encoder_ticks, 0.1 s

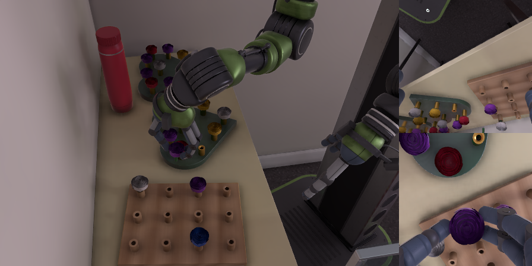R joints -23 8 101 -38 -93 -116, 520 -105 130, 1 0 -100, -66 75 0, 28, tips 0 -23 144, 12 22 146, -12 22 146. L joints -28 -42 143 -25 -62 -109, 298 118 165, 21 -37 -91, 86 50 0, 126, tips 0 75 145, 12 -74 147, -12 -74 147. Torso joints 680. Base. Camera 746 409 744, -34 -61 -71, -87 49 0
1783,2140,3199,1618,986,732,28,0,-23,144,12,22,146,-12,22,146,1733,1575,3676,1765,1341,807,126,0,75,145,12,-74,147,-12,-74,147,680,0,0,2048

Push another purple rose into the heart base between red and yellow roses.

1786,2041,3304,1606,948,765,12,0,-19,144,12,20,146,-12,19,146,1732,1574,3676,1764,1341,808,126,0,75,145,12,-74,147,-12,-74,147,680,0,0,2048
